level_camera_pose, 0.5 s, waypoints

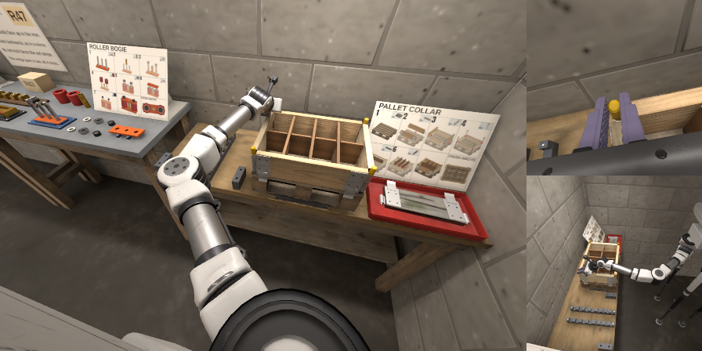R 36 429 803, 22 54 81, 97 0 -26, 15. Base. Camera 1414, 0 73 69, 100 0 0
R509607451522554581597500474015 B500500500

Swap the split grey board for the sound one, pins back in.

R509607451522554581597500474030 B501500500
